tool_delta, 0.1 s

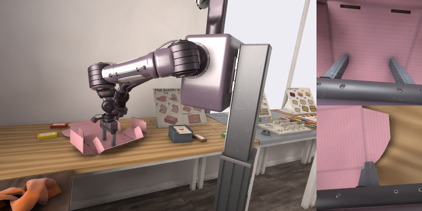R -265 406 1151, -29 91 29, 71 0 70, 0. L -252 446 942, 0 100 0, -71 0 71, 85. Base. Camera 1261, 1 23 97, 100 -6 0

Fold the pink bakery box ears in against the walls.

R493499484500498500501 L501499512500500500501 B500500500
